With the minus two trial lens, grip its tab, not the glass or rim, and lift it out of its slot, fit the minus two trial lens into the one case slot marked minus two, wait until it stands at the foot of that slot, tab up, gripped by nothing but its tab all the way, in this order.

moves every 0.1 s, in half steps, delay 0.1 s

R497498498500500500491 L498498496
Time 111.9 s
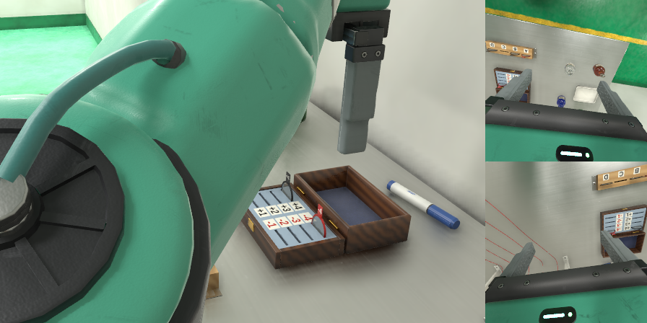C526 R517544363500600499464500593110e485527285 L447529455499600500464500593110e372513494

R496500502500494500500e500492503
R491500509500484500491e502480504
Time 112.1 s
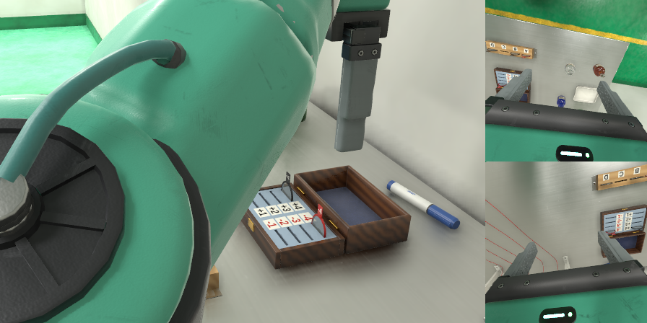C526 R517544364500600499463500593101e485526285 L447529455499600500464500593110e372513494

R483504520500476500500e502470504 L498498499
R474508533500468500491e501462508
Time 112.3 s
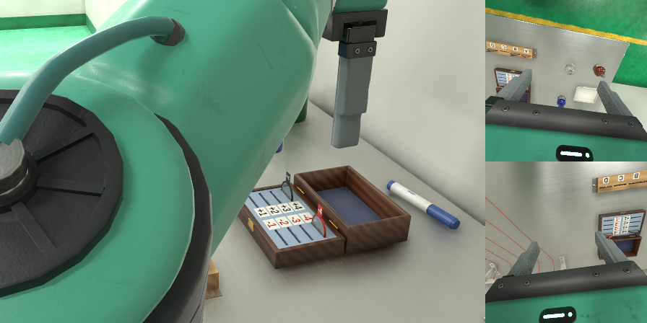C526 R516544366500600499455501589093e485523285 L447529455499600500464500593110e372513494

R466512547500464500500e500462520
R458516558502462501492e499462532 Le507502497
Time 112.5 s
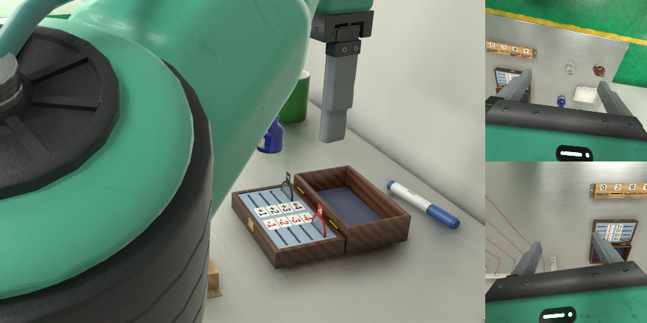C526 R512546371500600499444501583084e485519286 L447529455499600500464500593110e372513494

R454524568502462501500e497478545
R451526571501462498491e496498556
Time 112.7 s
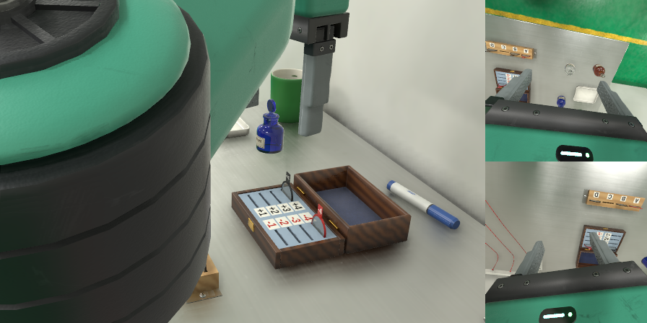C526 R508548378500600499432500574076e485515291 L447529455499600500464500593110e372513494

R449532574501462498500e493512561
R450534572502462501491e491514567
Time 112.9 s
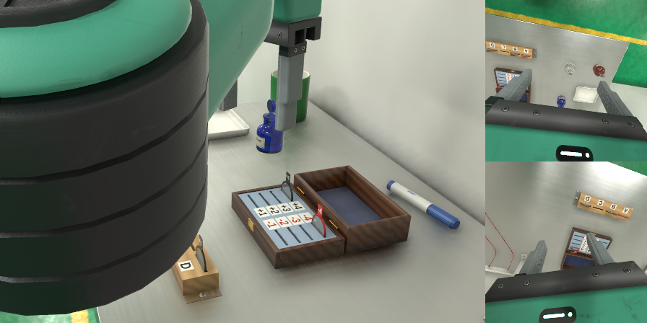C526 R501553388500600499420501560058e484517297 L447529455499600500464500593110e372513494

R451536571502464501500
R451538568500464500492
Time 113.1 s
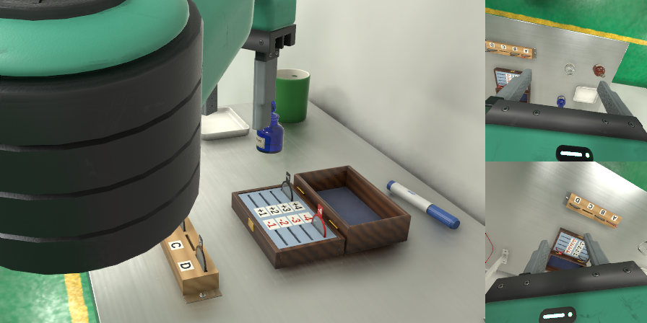C526 R496557396500600499413500549050e483518304 L447529455499600500464500593110e372513494

R451542568501462498500
R455546566503462500491
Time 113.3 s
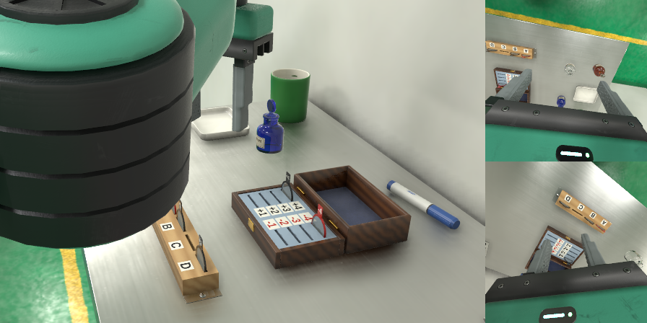C526 R492560402500600499408500540050e481520311 L447529455499600500464500593110e372513494

R455552562502462501500
R458554558500464500491
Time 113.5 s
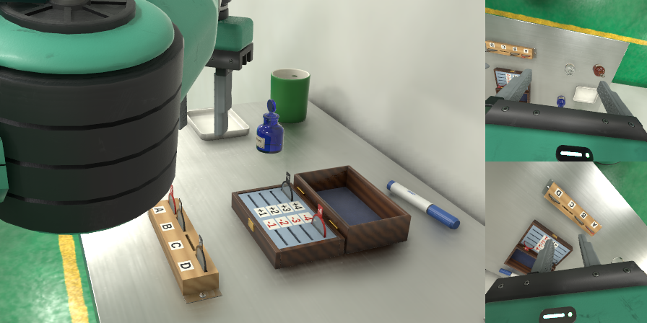C526 R487566409499600500403499526041e479523317 L447529455499600500464500593110e372513494

R462554552501464498500e477520555
R467552545501462498492e478516544
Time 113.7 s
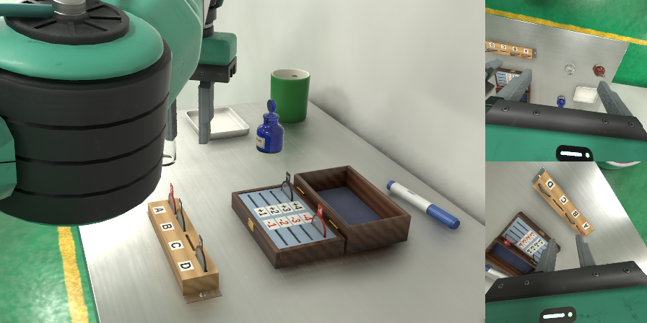C526 R483572415500600499401500513032e477525322 L447529455499600500464500593110e372513494

R474550536501462498500
R478546526502462501500
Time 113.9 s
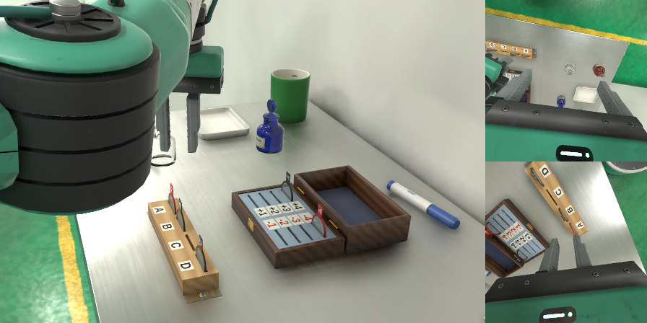C526 R480578419500600499400500498024e474527326 L447529455499600500464500593110e372513494

R484538518502464501500
R489534512501464498500
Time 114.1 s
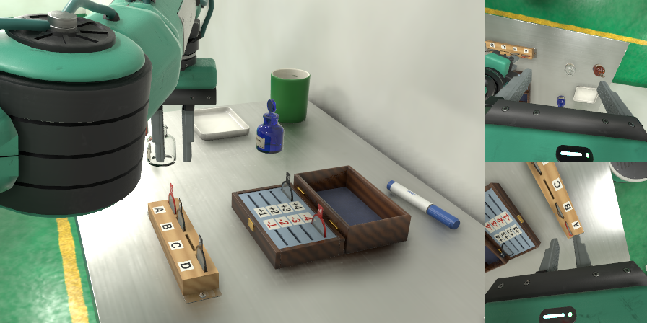C526 R479583422499600500401499485024e473530329 L447529455499600500464500593110e372513493

R493524507501466498500
R495516504500472500500
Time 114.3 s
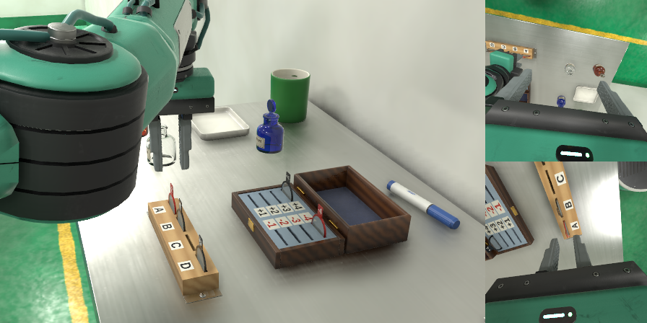C526 R478586423500600500404500472024e472531330 L447529455499600500464500593110e372513494

R497508500500482500500
hold
